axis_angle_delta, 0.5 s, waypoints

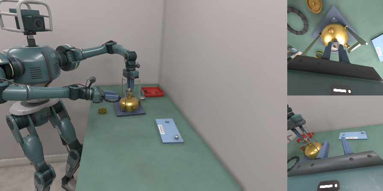R 561 97 203, 58 79 -20, 81 -59 0, 40. L 490 345 162, 0 0 -100, 97 -24 0, 23. Base. Camera 1155 -614 590, -47 80 -38, 86 52 4

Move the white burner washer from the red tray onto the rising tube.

right position: 0.0 0.0 0.0
left position: -0.2 -0.9 0.5; rotation: 0.74 0.60 -0.30 0.1; gripper: 0.0
base: 0.0 0.0 0.0
